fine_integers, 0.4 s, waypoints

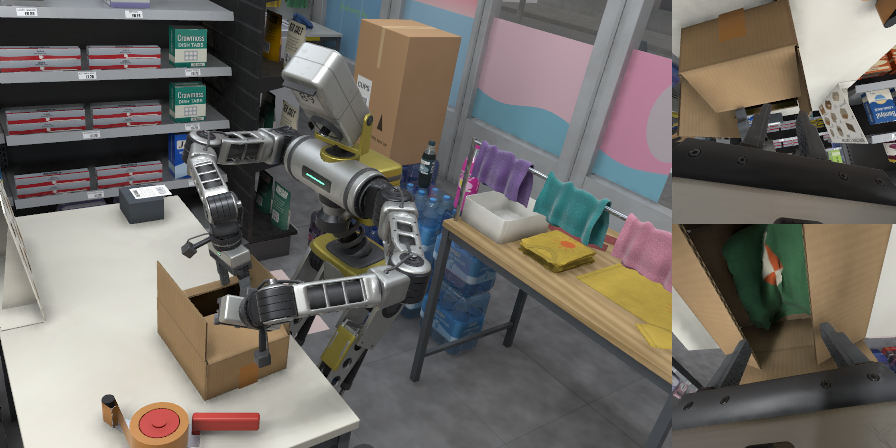R 408 110 160, -17 8 -98, -3 -100 -7, 90. L 519 263 212, -3 -75 -66, 89 -32 32, 33. Base. Camera 1046 1094 956, -61 -65 -46, -77 63 12
40790,10984,16042,-30563,421,2637,8984,51869,26319,21235,20281,12288,-5944,3308,0,0,0

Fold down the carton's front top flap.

40639,11092,14310,-30575,409,2629,9004,53655,26048,20983,18061,14469,-7769,4108,-1,4,-4
